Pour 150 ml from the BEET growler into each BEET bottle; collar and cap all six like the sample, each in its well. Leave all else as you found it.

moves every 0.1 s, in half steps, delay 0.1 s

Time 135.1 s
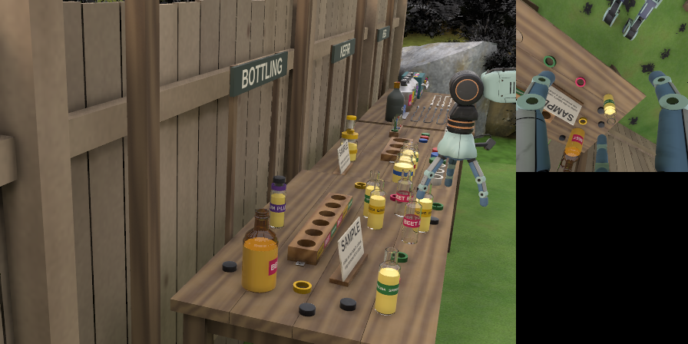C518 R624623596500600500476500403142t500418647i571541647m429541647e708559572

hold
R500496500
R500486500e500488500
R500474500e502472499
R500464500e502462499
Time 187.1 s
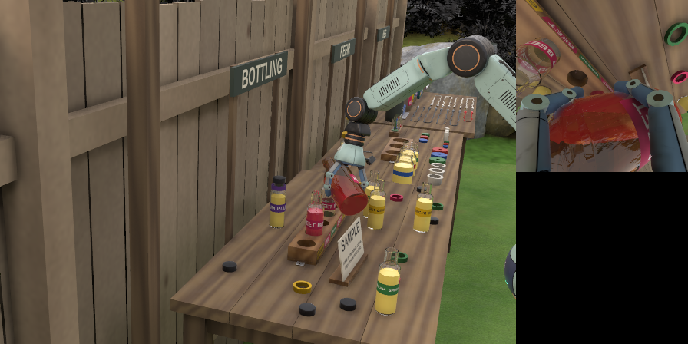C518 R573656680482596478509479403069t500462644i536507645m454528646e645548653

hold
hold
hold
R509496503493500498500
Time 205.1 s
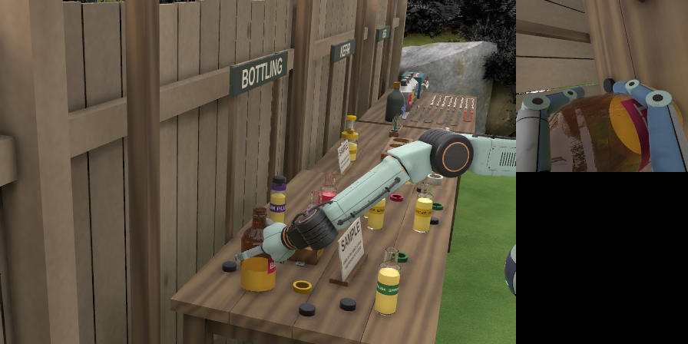C518 R509671610448553568497578437067t500463644i534507644m453527646e615597590

R500496500
R501496502i474503493m536475489
hold
hold
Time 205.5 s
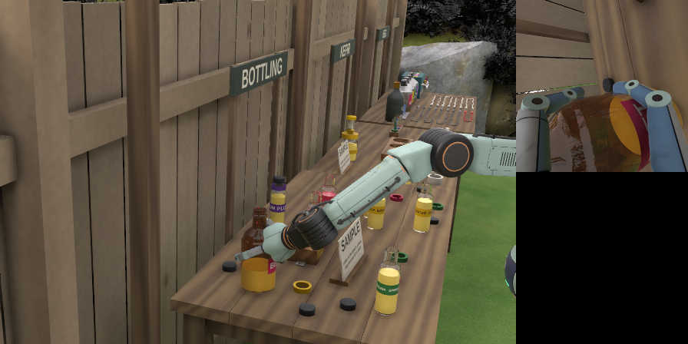C518 R509671610448553567498578437067t500463644i534507644m453526646e615597590

hold
hold
R502496499
hold
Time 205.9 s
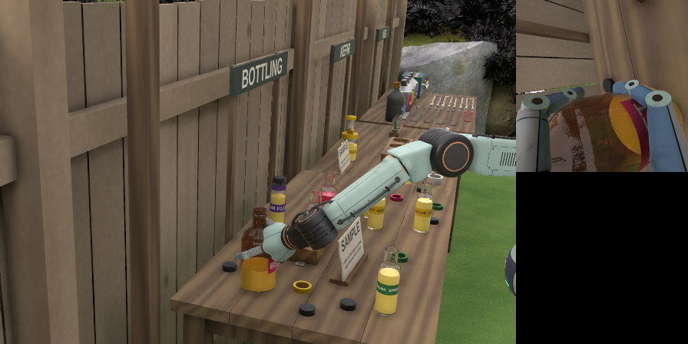C518 R509671610449553567498578437067t500463644i534507644m453526646e615597590

Ri474502493m536476490
hold
hold
R502496499
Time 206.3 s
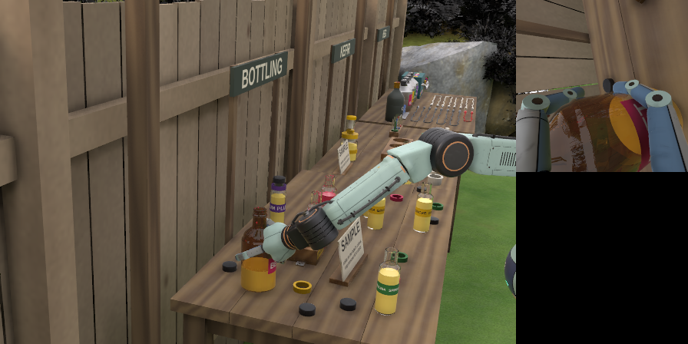C518 R509671610448553568498578437067t500463644i534507644m454527646e615597590

hold
hold
R500500500500500500500t500513497i477501494m532479492
Rt500505499i491499498m514491499
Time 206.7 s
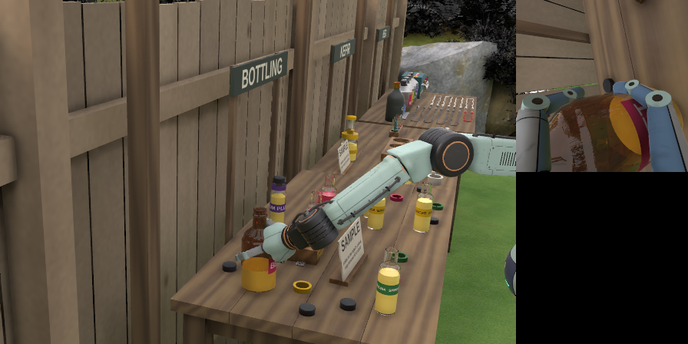C518 R509671610448553568497578437067t500463644i534507644m454527646e615597590

Rt500499500i501500500m499500500
Rt500497500i502502500m498501500
Rt500496500i503503500m497501500
Rt500484501i516517501m489506500
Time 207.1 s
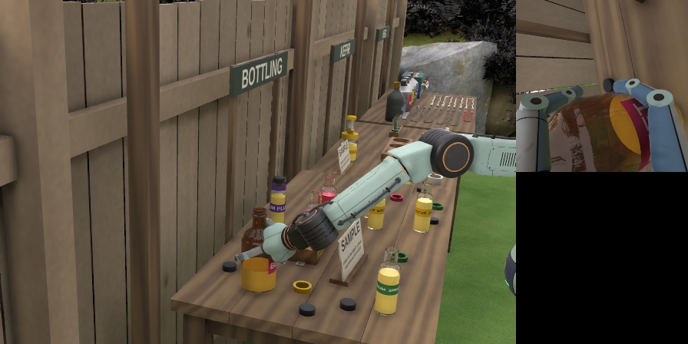C518 R509671610448552568497578438074t500459645i537506644m451529646e615597590

Rt500468500i530526500m477512499
Rt500452496i543534495m474514497
Rt500461494i524523499m479511496
Rt500481496i507510500
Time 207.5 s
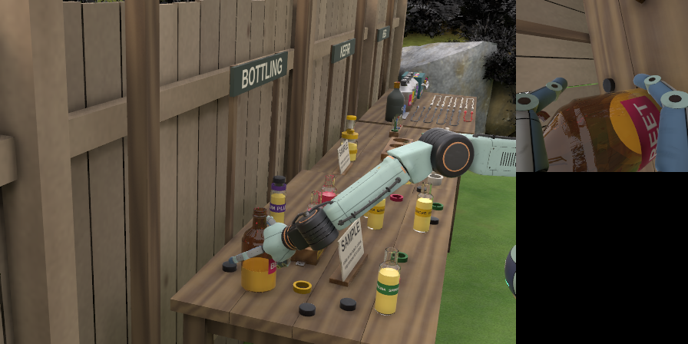C518 R509671610448552568497578438142t500418645i572536645m426543644e615597590

Rt500498500i495501503m498500500
Rt500505502m503497502
Rt500506503m506496504
Rt500507503m506496503
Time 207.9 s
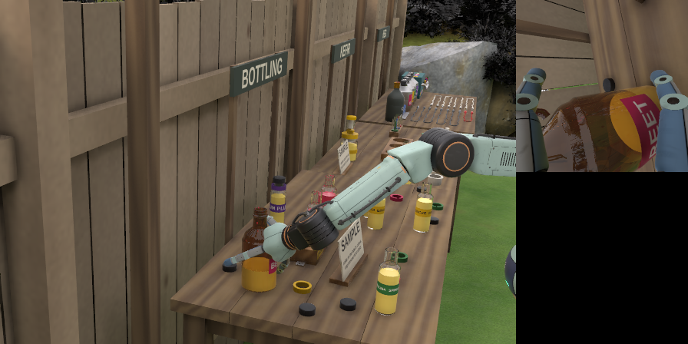C518 R509671610448552568497578438142t500410643i572541646m420546643e615597590

Rt500506503m507496503
Rt500505503m506496503
Rt500504502m505497502
R500500500501502502500t500503502m504497502
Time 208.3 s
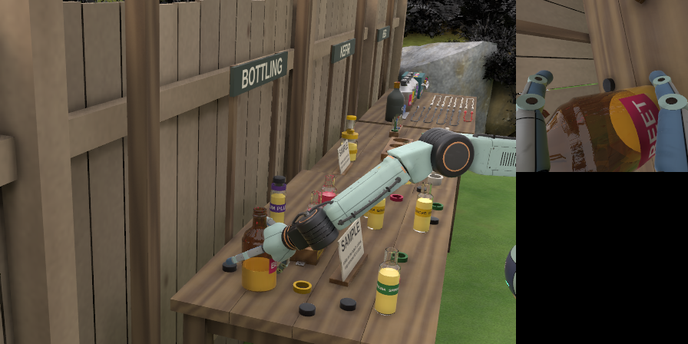C518 R509671610448552568497578438142t500417646i571541647m427542646e615597590

R502500499502502508500
R504502499505502509500
R504500499505502509500m501498500
R503500497505502509500m501499500
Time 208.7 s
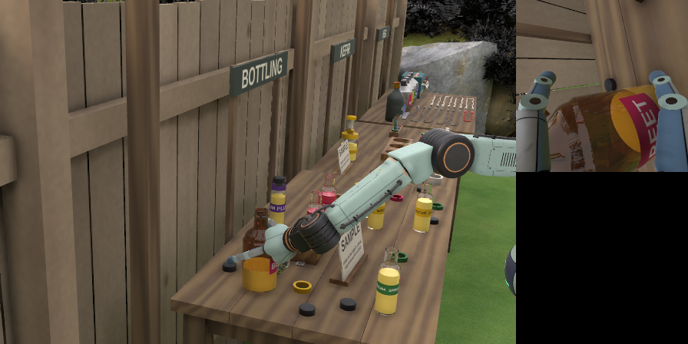C518 R510671610447548570493579440142t500419648i571541647m430540647e615598589

R504500499505502509500t500500499
R506500498503502510500t500499499m499500500
R506498498503502510500m499500500
R505498496504502507500
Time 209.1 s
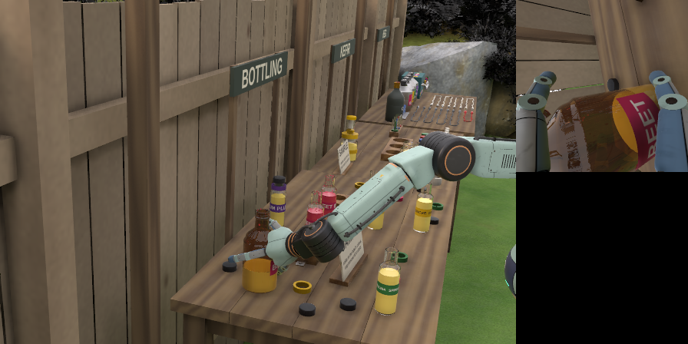C518 R511670609444541572485581443142t500419647i571541647m429540647e615599588

R505500496505502509500
R505500496505502509500m500500499
R503500497505502509500
R501498498m499501500
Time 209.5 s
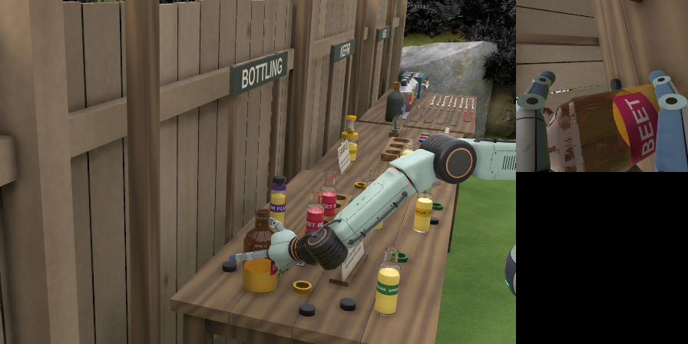C518 R512670609443536574480581446142t500419647i571541647m430540647e616601586

Rm499501500
hold
R500498500
hold
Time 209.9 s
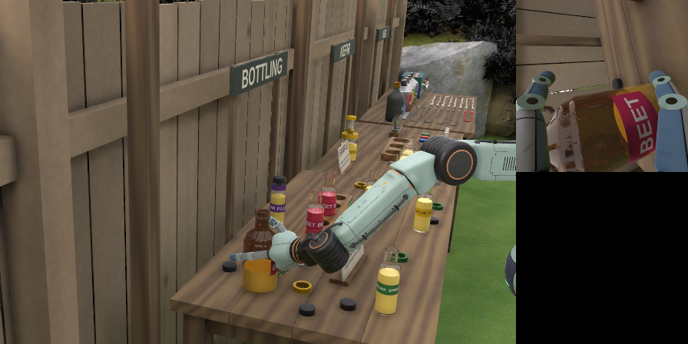C518 R512670608443534575478582446142t500418647i571541647m429541647e616600586

hold
R500498500
hold
R500498500
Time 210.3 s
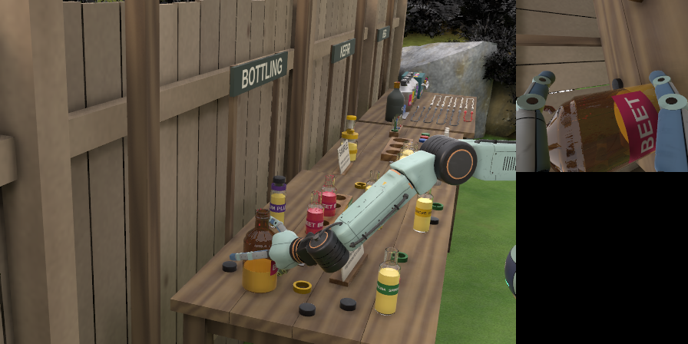C518 R512670608443534575478582446142t500418647i571541647m429541647e616600586

hold
hold
R514490483
R529482464
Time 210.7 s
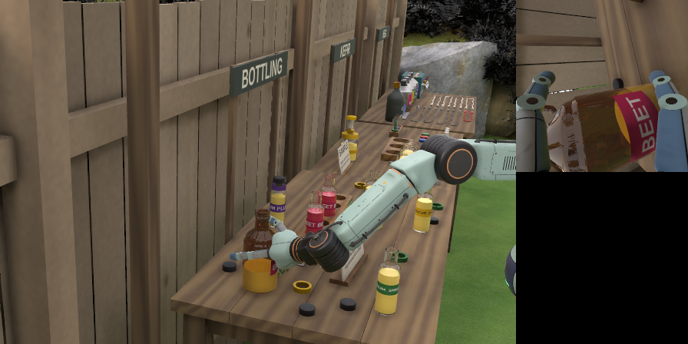C518 R513669607443534575479582446142t500418647i571541647m429541647e616599585

R542474445
R548470437t500505500i494497500m505497500
R548460437t500512500i489494500m511494500
R546452440498502501500
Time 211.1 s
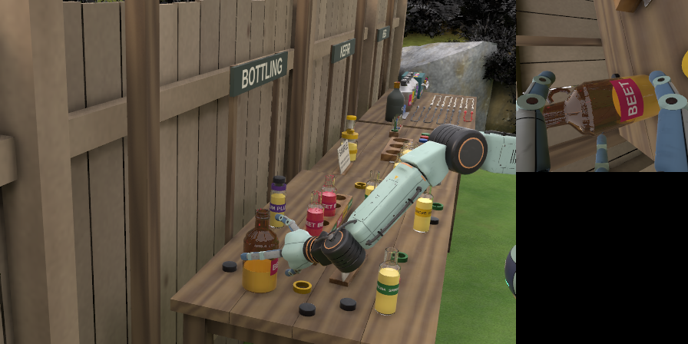C518 R523662594443534574479581446135t500424647i565538647m434538647e621588578

R547452454491508497500t500509499i491495499m509495499
R549456468483514493500t500506500i491495500m510495500
R549466481476520491500t500505500i490494500m510494500
R547478490472522490500t500506500i490494500m511494500
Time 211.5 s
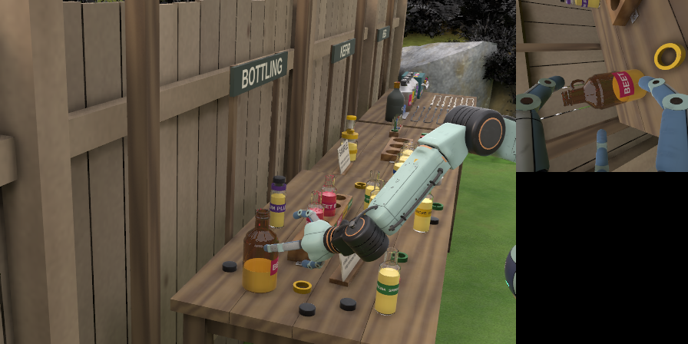C518 R534653587451545575476576439110t500435647i554531647m447531647e626576576

R546482492469522488500t500507500i490494500m510494500
R548484492469522488500t500507500i490494500m510494500
R548484492470524490500t500508500i490494500m510494500
R548482492469524493500t500508500i490494500m510494500
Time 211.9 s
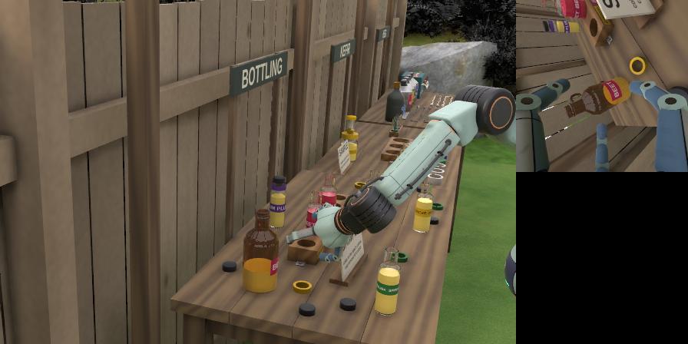C518 R545650585466564569470563428085t500443647i542524647m459524647e630565578

R546482494469524493500t500509500i490494500m510494500
R546484494469524493500t500509500i489494500m510494500
R548484494469524493500t500511500i491495500m509495500
R548484494469522493500t500512500i495497500m505497500
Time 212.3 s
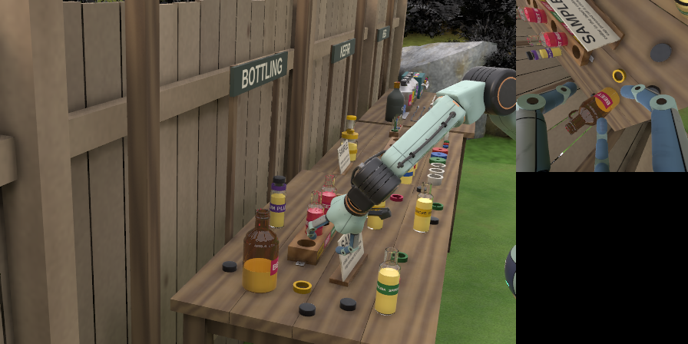C518 R555647583480580557460546421060t500455647i530517647m470517647e635555583

R548482494469522495500t500512500i497498500m503498500
R548484494469524495500t500502499i496498499m503498499
R548484494469524495500t500507498i488493496m512493496
R546484494470524497500t500503499i497498499m503499499
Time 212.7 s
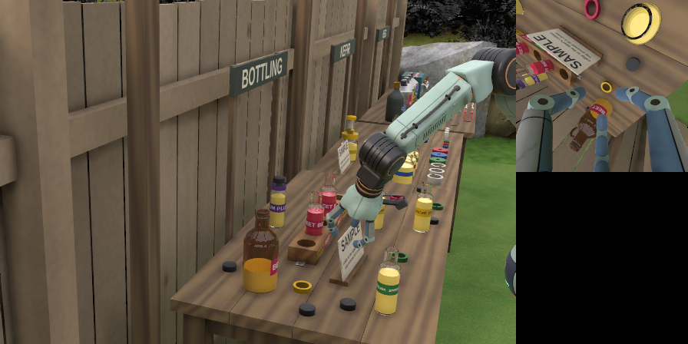C518 R565644581490590542449531420048t500464646i526515646m474515646e641546590

R548484494470524497500t500511497i490494496m510495496
R548484494470524497500t500502501i506503502m494503502
R546484494470524497500m494503502
R546486494470522499500
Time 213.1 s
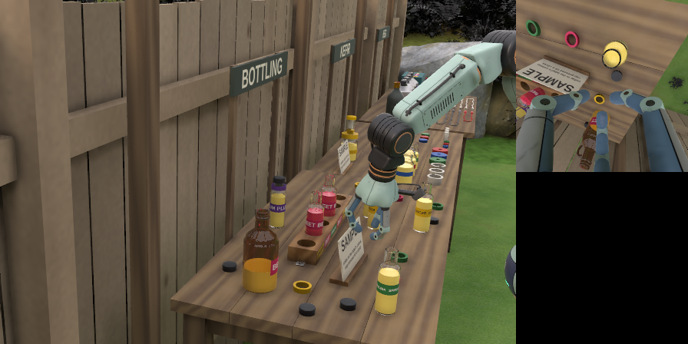C518 R577640578498598519433513426039t500470646i523513646m477513646e648537597

R544492495472522498500
R541502496477520499500
R527520498483514499500
R512530498491506499500
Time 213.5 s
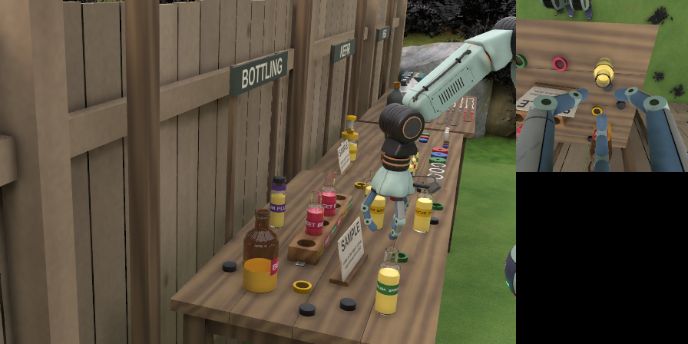C518 R586641577499600502424501435044t500469647i526515647m474515646e654532602

R504522499
hold
hold
hold
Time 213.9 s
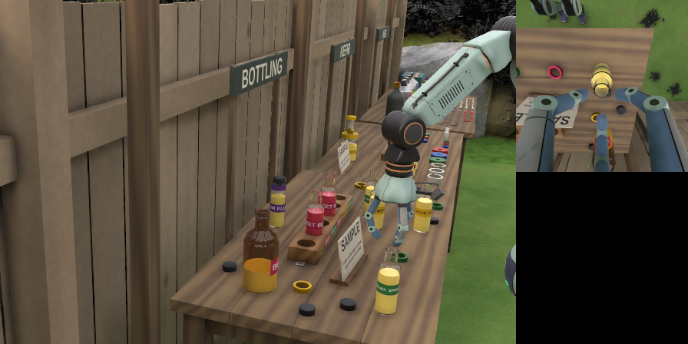C518 R586644577500600500423500436044t500469647i526515647m474515646e653532602

hold
hold
R498502501
hold
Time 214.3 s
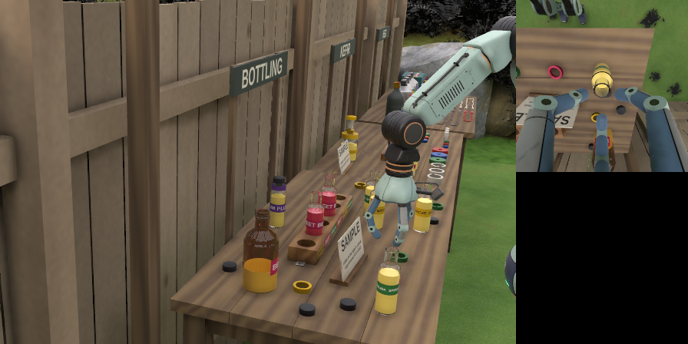C518 R586644577500600500423500436044t500469647i526515647m474515646e653532602

hold
hold
R504516499
R508532498498500501500
